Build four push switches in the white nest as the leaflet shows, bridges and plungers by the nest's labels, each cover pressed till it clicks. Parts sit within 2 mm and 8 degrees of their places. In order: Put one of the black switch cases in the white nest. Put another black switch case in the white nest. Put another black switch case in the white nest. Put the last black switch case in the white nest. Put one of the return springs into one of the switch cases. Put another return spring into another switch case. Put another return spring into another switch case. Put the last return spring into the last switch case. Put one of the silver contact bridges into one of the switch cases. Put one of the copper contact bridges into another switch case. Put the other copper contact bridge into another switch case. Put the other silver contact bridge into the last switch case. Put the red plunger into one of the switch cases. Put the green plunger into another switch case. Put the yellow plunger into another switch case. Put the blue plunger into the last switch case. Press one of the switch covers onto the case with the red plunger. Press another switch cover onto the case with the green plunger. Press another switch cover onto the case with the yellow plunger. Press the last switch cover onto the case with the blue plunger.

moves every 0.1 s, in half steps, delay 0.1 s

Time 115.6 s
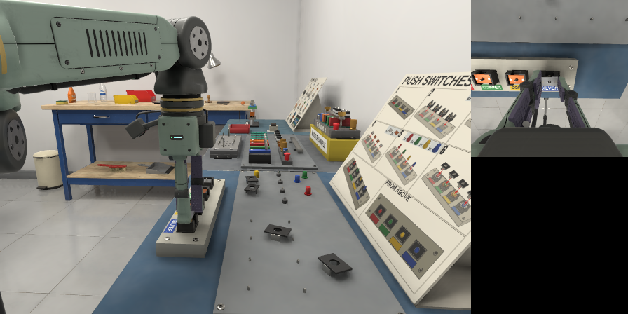C515 R483551362500600500495500400029e432502288

hold
hold
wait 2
R500496500
R500492500
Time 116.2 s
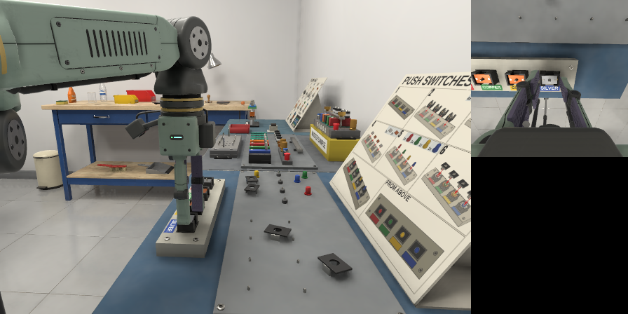C515 R483551362500600500495500400037e432502288

R502488501
R505488503500500500488
R518492512
R535498527
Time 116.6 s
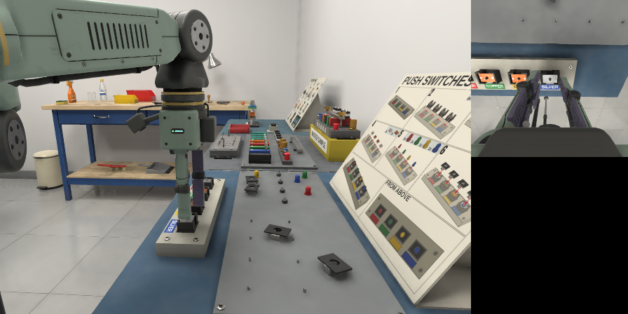C515 R484549362500600500495500400034e432501289

R560502548e565482539
R582502562
R595500572
R595502572
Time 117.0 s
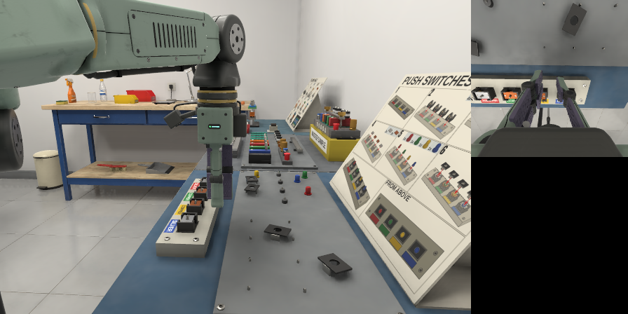C515 R498549373499600500495500400025e445498297

R599502574
R599506574
R599508574501502498500
R599512574
